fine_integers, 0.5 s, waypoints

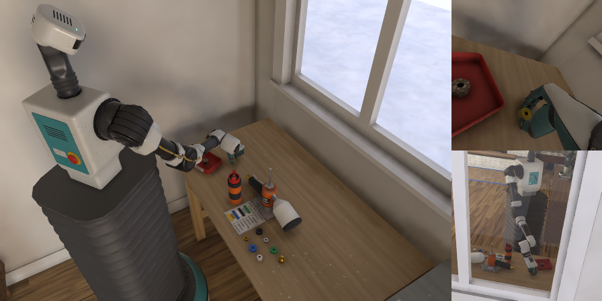R 569 -210 21, 0 0 -100, 96 27 0, 18, tips 15 31 124, 24 63 125, 6 64 125, -10 40 62, -21 40 55. Base. Camera -555 -799 1213, 65 36 -66, 45 -89 -5
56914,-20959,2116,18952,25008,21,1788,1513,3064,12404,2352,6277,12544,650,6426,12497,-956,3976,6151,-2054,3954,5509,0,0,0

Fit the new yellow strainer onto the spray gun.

56754,-21414,5814,19562,24555,22,270,1608,4216,12079,2271,5747,12363,552,5831,12284,-945,4064,5738,-2078,4010,5187,-16,-8,1
